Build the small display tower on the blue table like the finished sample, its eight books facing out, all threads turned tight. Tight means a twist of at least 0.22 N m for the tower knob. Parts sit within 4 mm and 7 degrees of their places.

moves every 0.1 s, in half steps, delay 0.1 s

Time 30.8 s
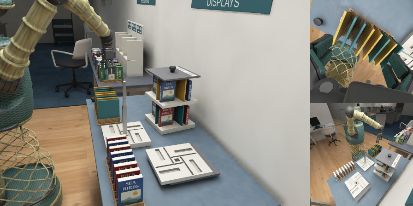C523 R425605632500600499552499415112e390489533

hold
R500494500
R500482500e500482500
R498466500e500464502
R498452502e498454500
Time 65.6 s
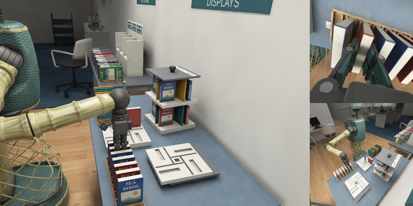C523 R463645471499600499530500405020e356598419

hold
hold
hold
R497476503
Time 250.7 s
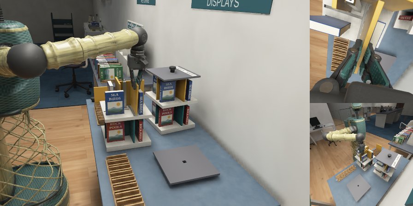C523 R477591529496600502595504530007e396543440

hold
hold
hold
R497502503501498502500
R493506506499498504500
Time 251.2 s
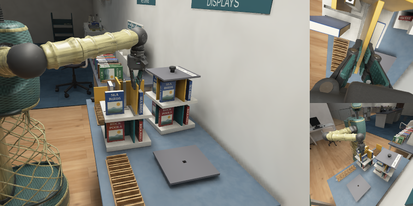C523 R477591529496600502595503530007e396543440

R493506506498500507500
R493506506498500507500
R493506506499498504500
R495506504
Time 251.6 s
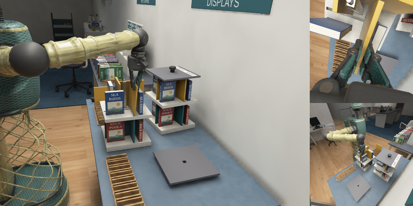C523 R476593530491600501595508531007e397542442

R498504501
R502502499
R508502498
R504500499
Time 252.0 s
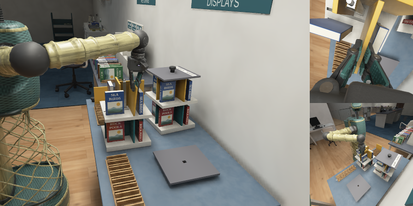C523 R475594530491600501595508531007e397543442

R496500501499500496500
R490500503498500492500
R488500501497500490500
R488502501498500492500
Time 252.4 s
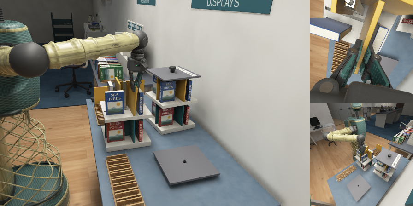C523 R475595530493600501595506531007e397543441

R490502501498500492500
R490502503498500492500
R492504502
R494508502
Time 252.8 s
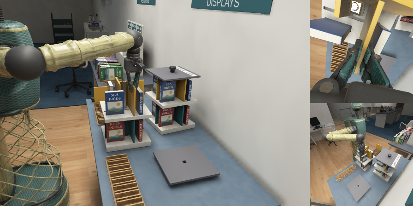C523 R473595530499600500595501531007e394545439

R497510503
R497508503
hold
R499502502500500500510
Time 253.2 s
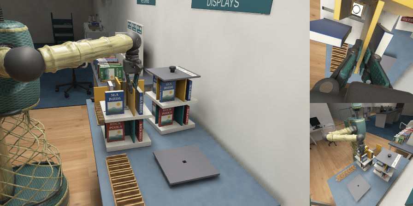C523 R472597530500600500595500531007e394546439

R498502501500500500506
hold
hold
hold
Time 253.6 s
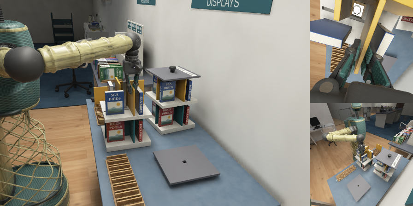C523 R472598530500600500595500531014e394546438

R501498502
hold
hold
hold
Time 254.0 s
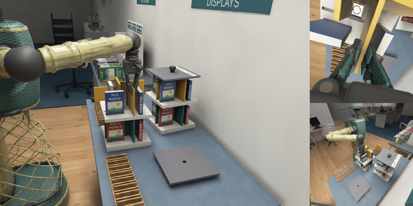C523 R472598530500600500595500531014e394546439

hold
hold
hold
hold
R499476502
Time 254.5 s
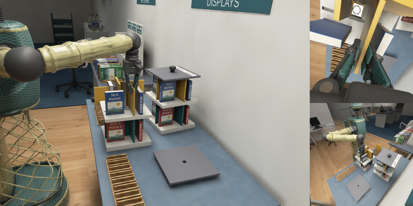C523 R472598530500600500595500531014e394546439

R497450503
R491424513500504500500e505480509
R483418528501510502507
R470440558500522500500
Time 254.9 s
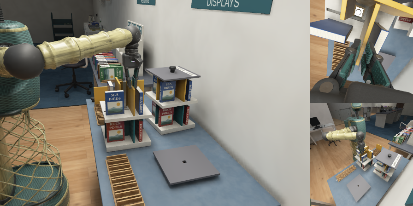C523 R471588531500600500595500530014e394543439

R453472586500532500500
R443500603501538502500
R440514608501542502500e533460545
R439520610500542500500e537460552
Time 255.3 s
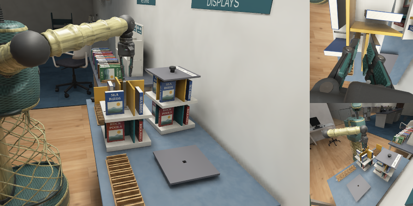C523 R462580548500600500600500509021e398533446

R439522610500542500500e537454558
R437520611502542501500e536450565
R437520611502542501500e536448571
R439520608502542501500e537446581
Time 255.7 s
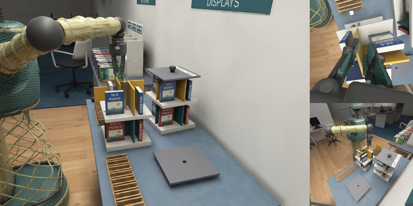C523 R449585571501600499597499477021e406523459

R439522610502542501500e537446587
R439520610502542501500e535448596
R437520611501542502500e533450603
R438520608500542500500e528450609
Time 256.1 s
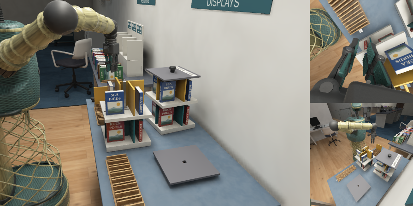C523 R436589595500600499585499448021e414511478

R438522608502542499500e523452614
R437522611502542501500e520454619
R439524610502540501500e516458624
R442534605502540501500e510466626
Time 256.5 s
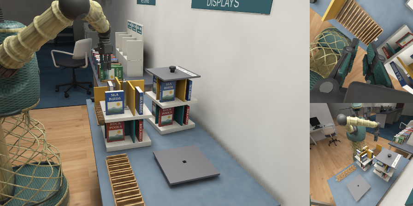C523 R423594618501600498564498424021e420500504

R445548600502538501500e508478628
R450570589501534502500e513496623
R458590574502528499500e515510616
R471606554502520499500e521526598
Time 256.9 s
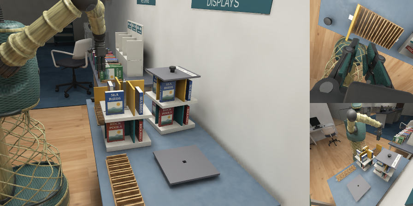C523 R411604639500600498541498409021e422494532

R482610534502514501500e522536581
R492592517e519536555
R497566505502502499500e515528531
R498534501
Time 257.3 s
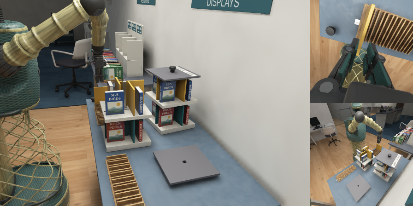C523 R407626648500600498530498405021e426500550

hold
R500500500
hold
hold
hold
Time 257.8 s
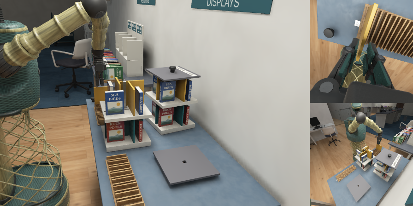C523 R406630648500600499530499405021e427502552

R500520500
R500542500
R501550502e514526519
R500544500
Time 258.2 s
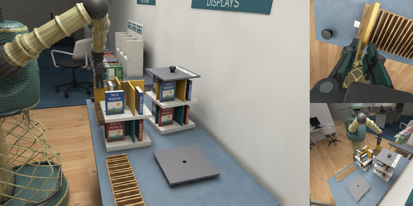C523 R406636648500600499530499405021e428504555

R500526500
R498508501
hold
R500500500500500500479
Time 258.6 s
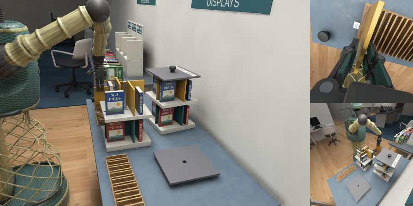C523 R406641648500600499530499405021e429507557

hold
hold
hold
hold
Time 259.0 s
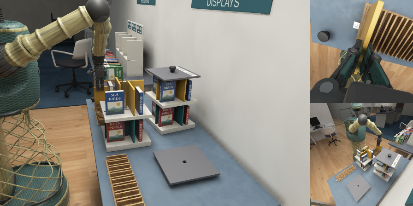C523 R407641648500600499530499405007e429508557

hold
R500476500
R500450500e491476474
R498422501e486468462
R499404498e480458456
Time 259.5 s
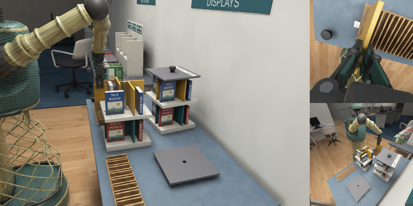C523 R407634648500600499530499405007e428505555

R501390496e475452447
R503382489e473454439
R506380476500500500500e472456427
R510384462e469462417
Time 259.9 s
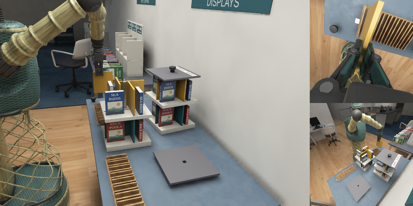C523 R407609646500600499530499405007e423495543

R515392448e470470407
R519400435500500500500e470478398
R524410421502500499500e469486388
R525422410e468498384
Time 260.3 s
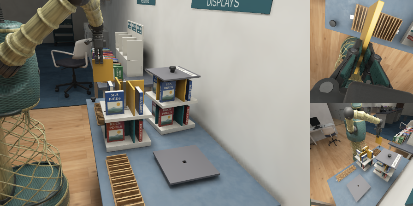C523 R411586634500600500530500405007e416489523

R529434401499500498500e468508382
R532444396e467518380
R533450393499500498500e465528381
R532454392e464536383
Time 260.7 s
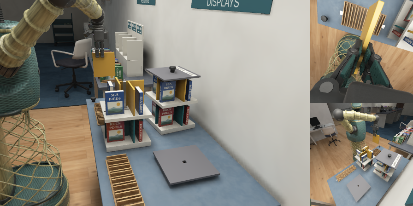C523 R417572612501600501530501405007e409490496

R532456390500500500500e460540386
R534456389500500500500e460544391
R534454389499500498500e460550399
R532456392e460554407
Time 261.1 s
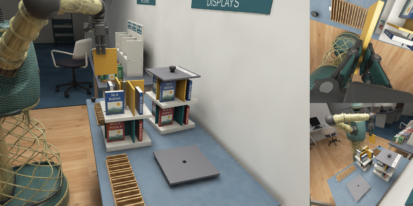C523 R424562588501600503530502405007e401499471

R532456392499500498500e460558416
R534454391e460558422
R534454389e462560430
R534456391499500498500e467560439
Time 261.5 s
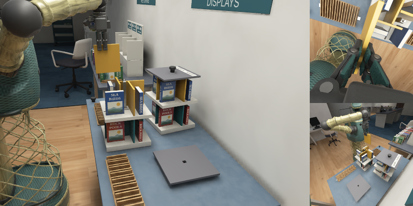C523 R431552564502600504531503405007e392512451

R537456392e469556446
R540460396e476552457
R538486411
R536518428499500498500
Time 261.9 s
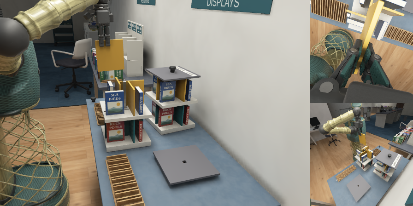C523 R439543541502600505531504405007e385525439

R529564448
R520602466
R511620480
R506622492
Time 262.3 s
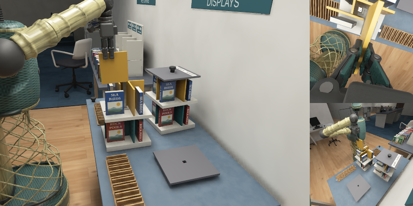C523 R444559530503600505531504405007e382540432

R501620498
R498614501
R499590502
R499562502
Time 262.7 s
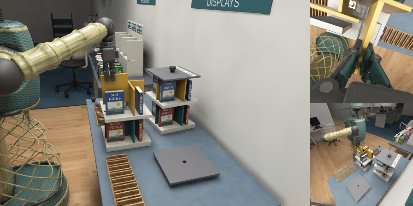C523 R445585529503600504531503405007e380553428

R499528502
hold
hold
R498498501
hold
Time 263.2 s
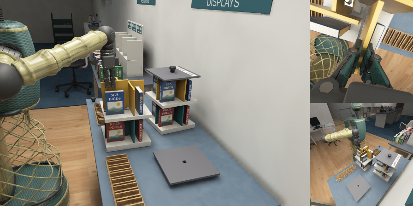C523 R445591530503600505531503405007e380557427

hold
hold
R501500502502502499500
R501504504504502501500
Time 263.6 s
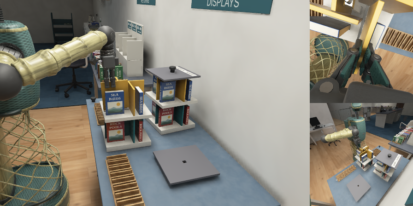C523 R445591529503600505531504405007e380557427

R502508506507500502500
R502508506509500502500
R502508506507500502500
R501506504
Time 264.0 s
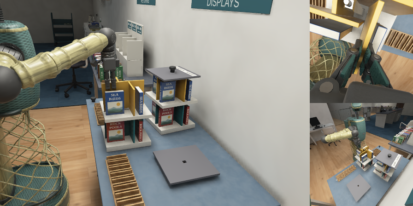C523 R445593530502599510530509405007e379559426

R498504501
R496502495
R496500493
R498502499498500501500
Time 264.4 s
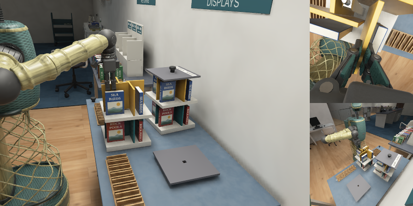C523 R445594530501599511530510405007e378561426

R498502507494500502500
R499504513490500503500
R499504513490500503500
R499506511492500502500
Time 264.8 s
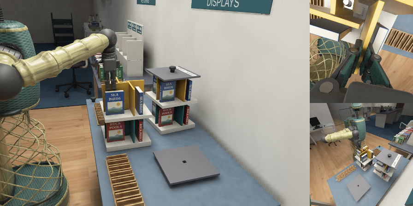C523 R445594531501600506530506405007e380558427

R499506511492500502500
R499508511492500502500
R500512508
R499516504
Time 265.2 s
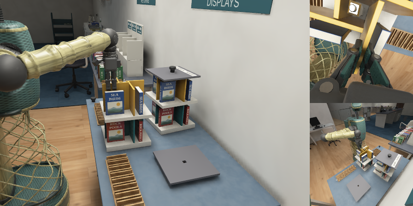C523 R446595533500600501530501405007e383551430

R501514502
R501504502
R499500504500500500510
R497500503500500500506
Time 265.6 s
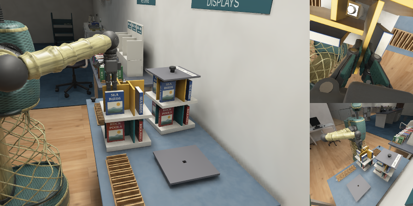C523 R446597533499600501530501405007e384551430

R499500502
hold
hold
hold
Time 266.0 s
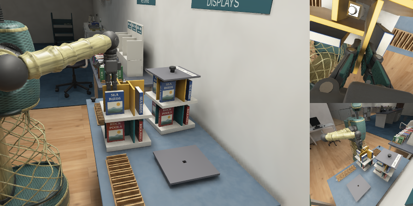C523 R446598533499600501530501405014e384551430

R498498501
hold
hold
hold
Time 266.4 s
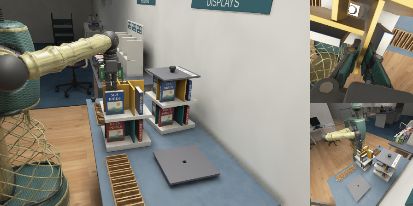C523 R446597533499600501530501405014e384551430

R499478502
R500452500e503492503
R503430497504498501500
R511420489514496506540
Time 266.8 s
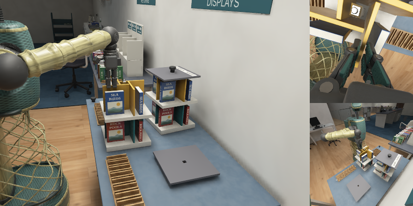C523 R446591533499600502530502405014e384550431

R526436468535492515540
R544462449556488522540
R558490432569486531540
R565504428574484536529
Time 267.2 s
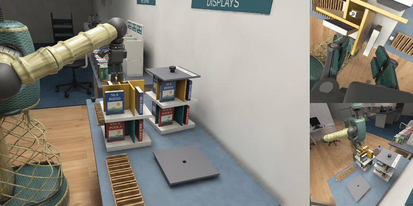C523 R453579525485594532534535413064e379557427

R565510428577484539500
R563514429575488540500
R564526431572504536500
R563542435566524530500
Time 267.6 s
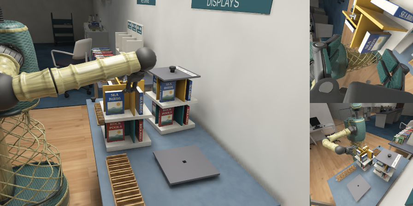C523 R468581508458554573523584451088e378564426

R557564443553550519500
R547578452538570510500
R535580461526576503500
R529576471516574500500
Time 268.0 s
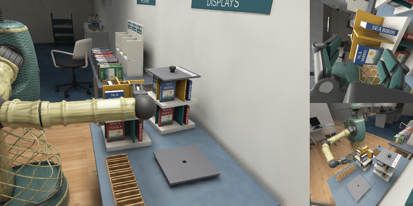C523 R480596494488518598499598482088e370578422

R529576477513576496500
R529580476513582494500
R526582472512584492500
R525584470510584491500
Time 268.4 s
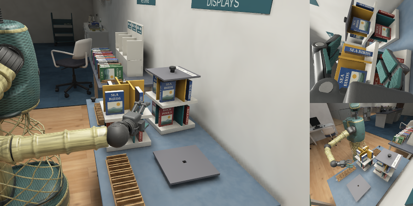C523 R489613486544506590496600495088e345603418

R527590472508582492500
R529598469503578497500
R529608469497568505500
R526614472492552515500
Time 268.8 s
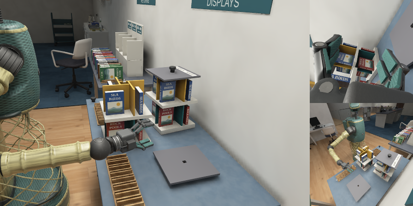C523 R495633479586500551500600501088e328623422

R522610475489536522500
R516588481492520523500
R509562487495510518500
R503534489
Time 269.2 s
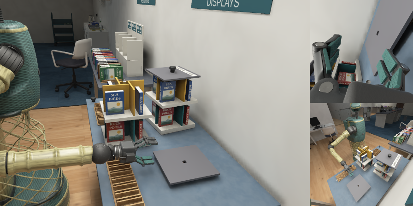C523 R499652476594514531486599495088e331622422

hold
hold
R504508493
hold
